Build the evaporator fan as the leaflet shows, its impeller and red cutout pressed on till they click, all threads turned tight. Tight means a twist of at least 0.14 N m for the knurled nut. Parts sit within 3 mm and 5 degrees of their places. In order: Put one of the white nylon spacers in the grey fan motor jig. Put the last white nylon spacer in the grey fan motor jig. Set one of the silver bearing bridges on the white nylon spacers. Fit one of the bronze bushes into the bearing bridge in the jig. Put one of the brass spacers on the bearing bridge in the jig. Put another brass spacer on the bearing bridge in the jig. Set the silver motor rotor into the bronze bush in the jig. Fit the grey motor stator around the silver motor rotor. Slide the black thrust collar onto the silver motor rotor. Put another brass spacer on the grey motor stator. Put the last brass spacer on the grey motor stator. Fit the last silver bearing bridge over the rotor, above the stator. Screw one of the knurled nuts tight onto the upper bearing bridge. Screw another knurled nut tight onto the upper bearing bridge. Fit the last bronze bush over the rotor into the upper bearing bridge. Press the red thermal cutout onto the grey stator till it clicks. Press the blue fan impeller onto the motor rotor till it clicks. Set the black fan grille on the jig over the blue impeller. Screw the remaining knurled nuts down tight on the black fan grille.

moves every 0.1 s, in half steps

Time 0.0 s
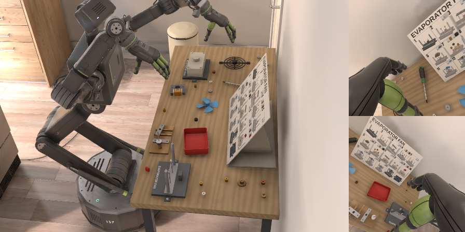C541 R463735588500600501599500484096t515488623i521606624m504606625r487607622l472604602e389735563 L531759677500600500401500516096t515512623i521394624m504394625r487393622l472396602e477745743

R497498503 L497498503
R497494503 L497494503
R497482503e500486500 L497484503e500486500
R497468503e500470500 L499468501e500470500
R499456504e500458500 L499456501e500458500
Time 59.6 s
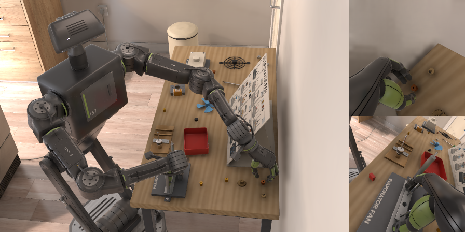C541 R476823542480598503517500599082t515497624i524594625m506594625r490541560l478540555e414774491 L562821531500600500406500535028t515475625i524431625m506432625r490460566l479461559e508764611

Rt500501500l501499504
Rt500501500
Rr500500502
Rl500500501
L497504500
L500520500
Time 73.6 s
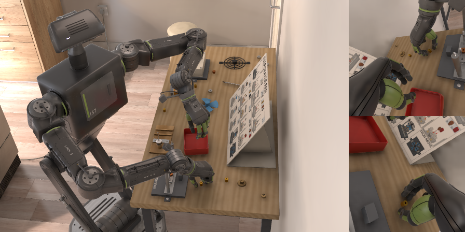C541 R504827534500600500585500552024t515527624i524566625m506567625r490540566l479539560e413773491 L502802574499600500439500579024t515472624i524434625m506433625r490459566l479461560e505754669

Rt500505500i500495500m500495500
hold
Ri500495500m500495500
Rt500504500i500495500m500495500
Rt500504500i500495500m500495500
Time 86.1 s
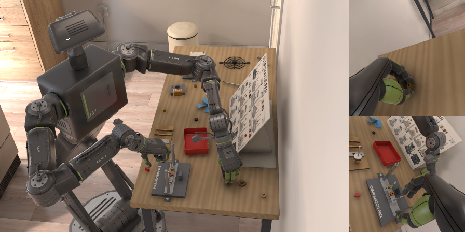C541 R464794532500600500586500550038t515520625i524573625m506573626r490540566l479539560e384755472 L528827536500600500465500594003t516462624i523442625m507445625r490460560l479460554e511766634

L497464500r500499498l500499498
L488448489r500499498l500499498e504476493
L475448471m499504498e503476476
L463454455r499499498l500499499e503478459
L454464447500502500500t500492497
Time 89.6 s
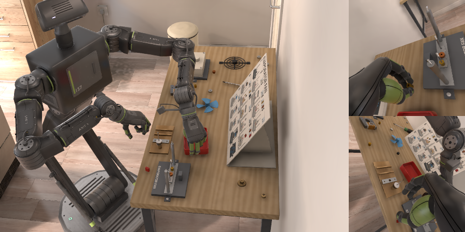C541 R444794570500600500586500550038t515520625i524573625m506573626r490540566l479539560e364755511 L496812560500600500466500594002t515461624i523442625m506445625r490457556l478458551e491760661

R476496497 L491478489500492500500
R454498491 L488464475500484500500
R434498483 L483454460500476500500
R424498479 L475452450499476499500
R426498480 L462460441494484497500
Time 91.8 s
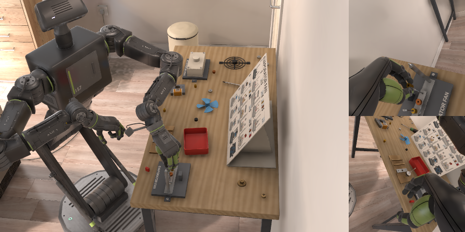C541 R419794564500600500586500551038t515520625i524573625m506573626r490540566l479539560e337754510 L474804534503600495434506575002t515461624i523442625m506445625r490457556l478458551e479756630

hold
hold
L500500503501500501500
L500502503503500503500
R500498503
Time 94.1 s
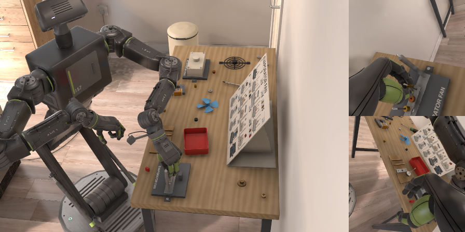C541 R420794564500600500586500551038t515520625i524573625m506573626r490540566l479539560e337754510 L474813534501600499434502575003t514461624i523443625m506445625r490457556l478458551e478762629

L500526503t502492497
L500516503
L500510503t501494498i499504499m500502499
Lt500498500i500501500m500501500
Lt500501500i500499500m500499500
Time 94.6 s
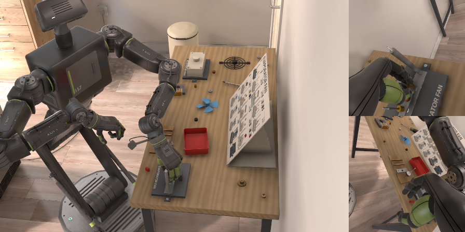C541 R420794564500600500586500551038t515520625i524573625m506573626r490540566l479539560e337754510 L474820534501600498434502575003t515462624i523442625m506445625r490457556l478458551e477765629

Lt500503500i500497500m500496500
Lt500505500i500495500m500494500
Lt500509500i500491500m500491500r500502503l501502502
Lt500507500i500495500m500494500r500501503l500501503
L499498504t500504500i500499500r500502506l501502506
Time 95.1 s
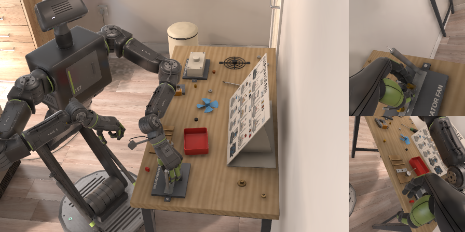C541 R420794564500600500586500551038t515520625i524573625m506573626r490540566l479539560e337754510 L474820534501600498434502575020t515470625i524434625m506436625r490458558l478460553e477765629

hold
Ll500500503
Lr500500502l500500502
Lr500500502l500500502
Lr500500502
L500494503r500500502
L500474503e503482497
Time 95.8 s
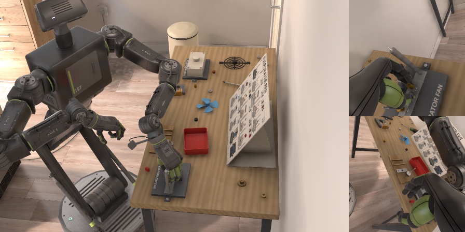C541 R420794564500600500586500551038t515520625i524573625m506573626r490540566l479539560e337754510 L474820535501600498434502575021t515471625i523436625m506436625r490459565l478461559e477765629

L499452501e504470496
L500434503e506464497
R503498506 L502426507t500506500i500494500m501494500
R519500512 L512422516500506500500t500518500i500482500m501482500
R539504522 L522424529500514500500t500529500i500471500m500471500
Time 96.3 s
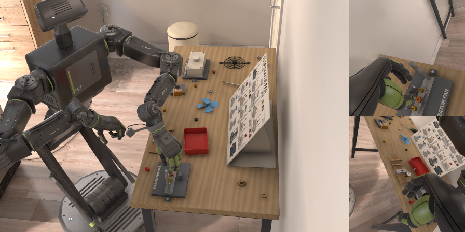C541 R420794565500600500586500551038t515520625i524573625m506573626r490540566l479539560e339754509 L474805535501600498434502575027t515474625i524432625m506432625r490459566l478461559e480756631

R559506530 L533424541500522500500t500525500i500475500m500475500
R574508538 L542424549500524500500
R581508542e598506511 L546428553500518500500e528464558
R582508543e596506517 L546436556
R582508543499498499500e593508523 L550454567500508500500
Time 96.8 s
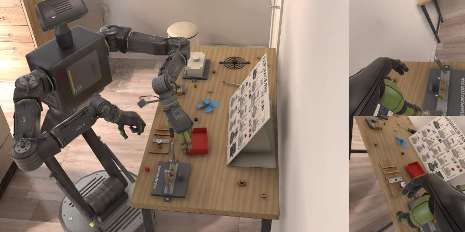C541 R439796573499600500586501551038t515520625i524573625m506573626r490540566l479539560e364757511 L485786546501600498448502585084t514503625i524404625m506404625r490459566l478461559e488747646

R581510542e593506531 L551476577500510500500
R581514542 L550490579501508501500
R577518541 L543492569501508501500
R555536529 L532494551500506500500
R529552516 L521496536
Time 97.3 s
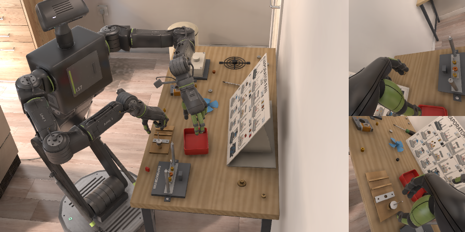C541 R461802584499600499585501552038t515520625i524573625m506573626r490540566l479539560e385760520 L499781566500600498455502589084t514503625i524404625m506404625r490459566l478461559e493747664

R507550504 L509496517500502500500
R499536499
R497518497 L496498499
hold
hold
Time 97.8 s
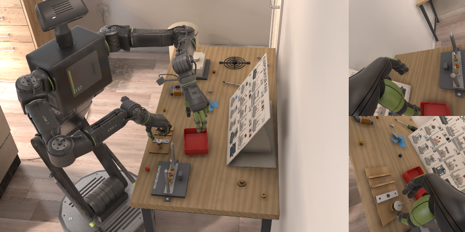C541 R463811585500600499585500552038t515520625i524573625m506573626r490540566l479539560e385765521 L500781568500600498455502589084t514503625i524404625m506404625r490459566l478461559e493748667

hold
hold
hold
R494496497 L494498497
hold
hold
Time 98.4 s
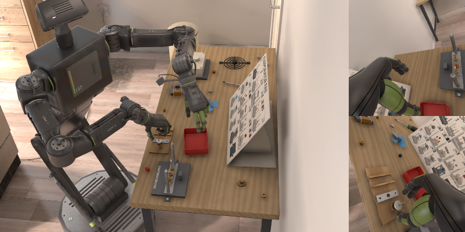C541 R463811584500600499585500552038t515520625i524573625m506573626r490540566l479539560e385765521 L500781568500600498455502589084t514503625i524404625m506404625r490459566l478461559e493748667

hold
R499514501
R499530501
R497536500
R497530500
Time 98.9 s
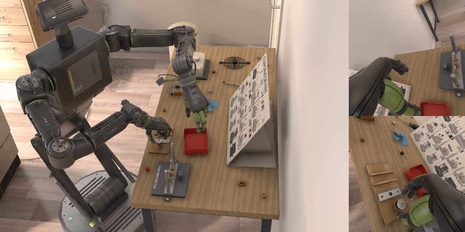C541 R463816584500600499585501552038t515520625i524573625m506573626r490540566l479539560e384768522 L500781568500600498455502589084t514503625i524404625m506404625r490459566l478461559e493748667

R497522500
R499512501
R499504501
R497500500
hold
Rt500507500i500495500m500495500
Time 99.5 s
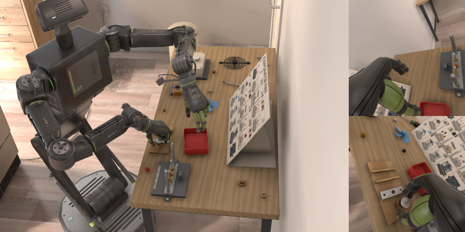C541 R463820584500600499585500552038t515520625i524573625m506573626r490540566l479539560e384770522 L500781568500600498455502589084t514503625i524404625m506404625r490459566l478461559e493748666

hold
Rt500507500i500495500m500494500
Rt500506500i500495500m500494500
Rt500505500i500495500m500494500
Rt500505500i500495500m500494500
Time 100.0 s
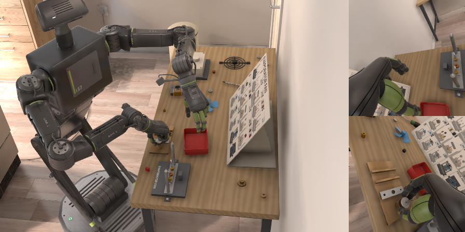C541 R463820584500600499585500552022t515529625i524566625m506565626r490540566l479539560e384770522 L500781568500600498455502589084t514503625i524404625m506404625r490459566l478461559e493748667

Rt500501500i500495500m500497500
Rt500503499i499499500m500498499
Rt500508497i499499499m500497498r500500499l500500499
Rt501513497i499497499m500495498r500500497l501500497
Rt501513496i499495498m500494497
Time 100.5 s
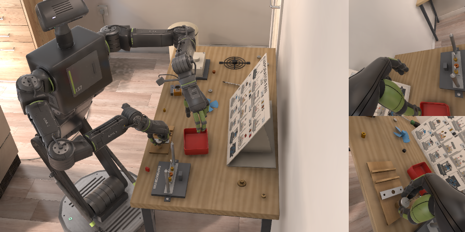C541 R463820584500600499585500552017t516531624i524564625m506563626r490540565l479539559e384770522 L500781568500600498455502589084t514503625i524404625m506404625r490459566l478461559e493748667

Rr500500497l501501497
Ri499494498m500493497r500500497l501500497
Rt500511497l500500498
Rm500494498r500500497l500500498
R499494501 L497498503
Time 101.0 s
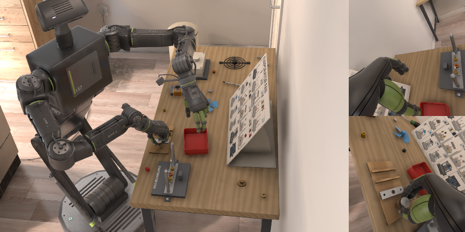C541 R463820584500600499585500552017t516532624i524564625m506563625r491540561l479539555e384770522 L500781568500600498455502589084t514503625i524404625m506404625r490459566l478461559e493748667

R499476501r499501497l500501498 L495504517500508500500
R497454500e507470495 L492510536500518500500
R496440499 L489516553501526501500
R494434495500498500500r500501499l500501498 L486520563501532501500
R491428481 L486522569501536501500
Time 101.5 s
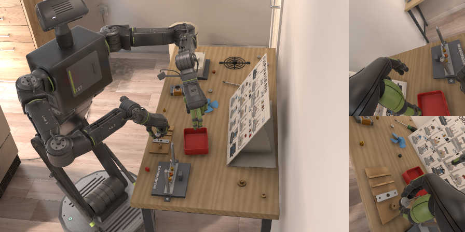C541 R462808584500600499585500552017t515532624i524564625m506563625r490541557l478540552e384763520 L498784578499600499472501596084t514503625i524404625m506404625r490459566l478461559e493751678

R487424464 L485522570501536501500
R490432442500508500500r500501499l500501499 L486522569501536501500e489510568
R497444424501520499500 L486524569501536501500
R509462410501528499500 L485524570501536501500
R520482407500528500500 L485524570501538501500
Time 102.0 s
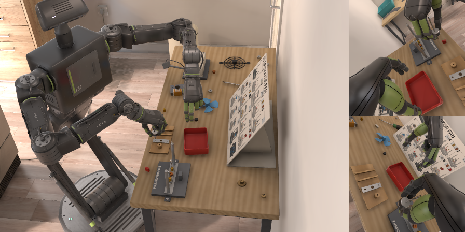C541 R462793567501600500591499542017t515532624i524564625m506563625r490542556l478542550e376755515 L495791597498600499506501600084t514503625i524404625m506404625r490459566l478461559e490754696

R530504411500524500500 L486524571501538501500
R540522418500522500500 L487524570501536501500
R545536422500520500500e513512507 L486524569503536500500
R542542430500516500500e519512509 L485522570503538500500
R529552451499512499500e512520508 L485522570501538501500
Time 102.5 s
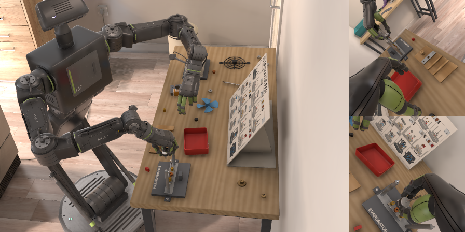C541 R473799545500600501597500523017t515532624i524564625m506563625r490542556l478542550e376757516 L492798616498600501539500592084t514503625i524404625m506404625r490459566l478461559e485756709

R517558472499506499500 L485522570501536501500
R505552488 L485524570501536501500
R500536497 L485524570501536501500
R497518500 L485524570503538500500
L486522569503538500500
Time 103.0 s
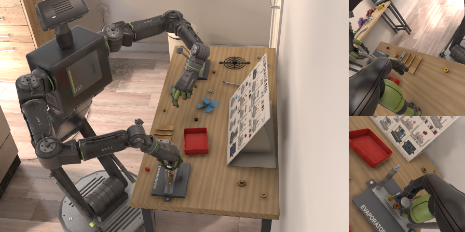C541 R475811541500600500598500520017t515532624i524564625m506563625r490542556l478542550e377763517 L489805635498600503568500573084t514503625i524404625m506404625r490459566l478461559e479756718

R497498500 L485524570501536501500
L485524570501536501500
L485524570503536500500
L486522569503536500500
L486522569501538501500
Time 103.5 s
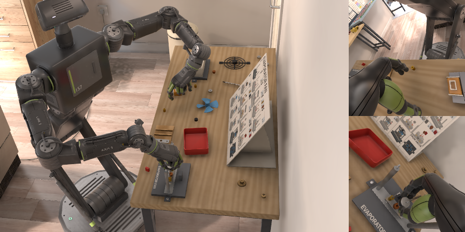C541 R475811541500600500598500520017t515532624i524564625m506563625r490542556l478542550e377763517 L486812655498600504589500546084t514503625i524404625m506404625r490459566l478461559e474754725

L485524570501538501500
L485524570503536500500
L486522569503536500500
L487520564501534501500
L485518557501530501500
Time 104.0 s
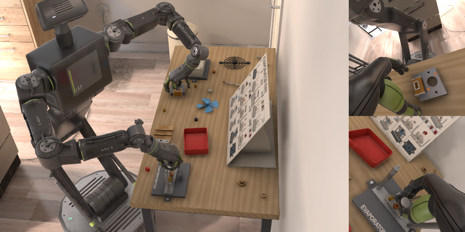C541 R475811541500600500598500520017t515532624i524564625m506563625r490542556l478542550e377763517 L483818672499600505599500517084t514503625i524404625m506404625r490459566l478461559e470751730

L489514544503524500500
L491508530503516500500
L495502514501508501500
hold
hold
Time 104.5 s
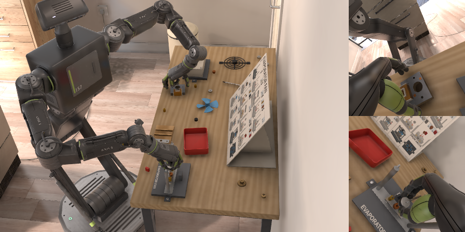C541 R475811541500600500598500520017t515532624i524564625m506563625r490542556l478542550e377763517 L482821681499600507600501501084t514503625i524404625m506404625r490459566l478461559e468750732

hold
hold
R497502500500502500500 L497498500
R496504499
hold
hold
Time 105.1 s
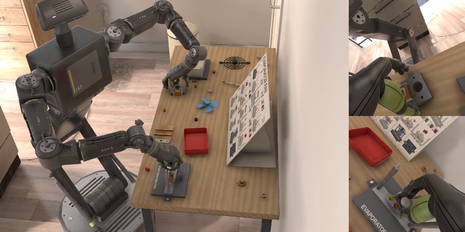C541 R475812541500600500598500520017t515532624i524564625m506563625r490542556l478542550e377763517 L482822681499600507600501501084t514503625i524404625m506404625r490459566l478461559e468750732

R497498500
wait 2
R497500500
R497502500
R496504499499500501500
R496504499
R497502500
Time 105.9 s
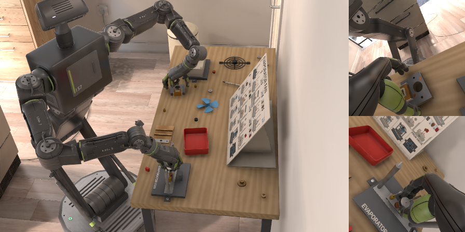C541 R475813541499600499598501520017t515532624i524564625m506563625r490542556l478542550e377764517 L482822681499600507600501501084t514503625i524404625m506404625r490459566l478461559e468750732

R497502500
hold
hold
R497498500
hold
hold
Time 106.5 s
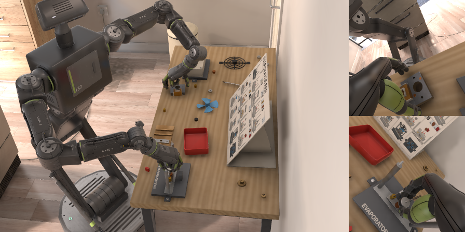C541 R475814541499600499598501520017t515532624i524564625m506563625r490542556l478542550e377764517 L482822681499600507600501501084t514503625i524404625m506404625r490459566l478461559e468750732

R497502500
R497506500
R497508500
R497506500
R497506500
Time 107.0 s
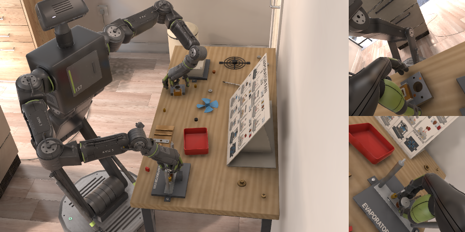C541 R475816541499600499598501520017t515532624i524564625m506563625r490542556l478542550e377765517 L482822681499600507600501501084t514503625i524404625m506404625r490459566l478461559e468750732

R496506499
R496504499
hold
R497498500
hold
Rt500508498i500496499m499495498r500501500
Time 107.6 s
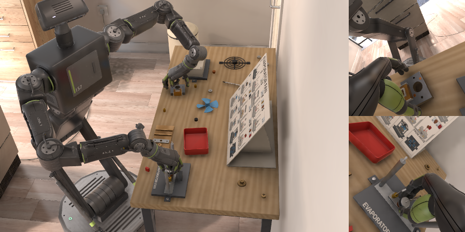C541 R475817541499600499598501520017t515531624i524564625m506563625r490542556l478542550e377765518 L482822681499600507600501501084t514503625i524404625m506404625r490459566l478461559e468750732

Rt500503500i500499500m500498500
Rt500499500i500501500m500501500r500499500
Rt500497500i500503500m501503500r500499500
Rt500495500i500505500m500505500
Rt500491500i500508500m500509500r500499504l500498503
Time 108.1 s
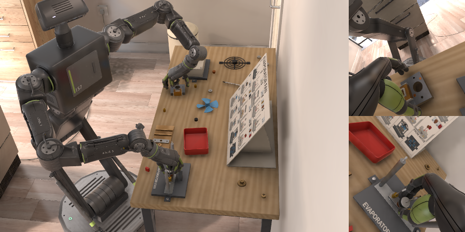C541 R475817541499600499598501520025t515527625i524568625m506567626r490542556l478542550e377765518 L482822681499600507600501501084t514503625i524404625m506404625r490459566l478461559e468750732

Rt500494500i500504500m500506500l500499503
R497498500r500499507l501498506
Rr500499505l501499503
Rr500500504
Rr500500502l500500502
Rr500500502
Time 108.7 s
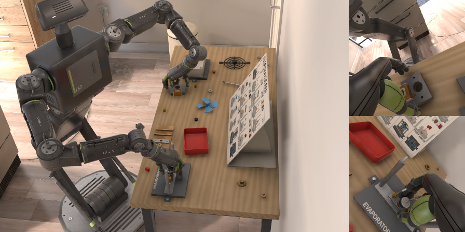C541 R475817541499600499598501520034t515522625i524571625m507572626r490540564l479539556e377766518 L482822681499600507600501501084t514503625i524404625m506404625r490459566l478461559e468750732

hold
Rr499500502l500500502
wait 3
Rr500500501 L499514499
L500528497
L499526499
